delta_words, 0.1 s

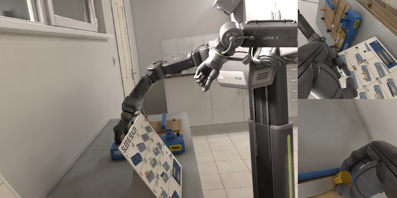R -185 451 1345, 1 100 1, -74 2 -67, 17, tips 10 24 104, 20 53 105, 5 53 104, -8 34 48, -18 35 43. L 161 167 919, -53 82 -22, 9 -21 -97, 0, tips 15 -31 91, 16 -48 92, 6 -37 62, -8 -34 56, -18 -33 50. Base. Camera 535, -2 18 98, 99 13 0

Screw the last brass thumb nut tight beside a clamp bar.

R left 1 up 1 near 1 cw 30 tipleft 1 close 15t504513496i499493498m500495498r499501499l500500500 L right 0 tipaway 0t500500500i500500500m500500500r500500500l500500500 B500500500
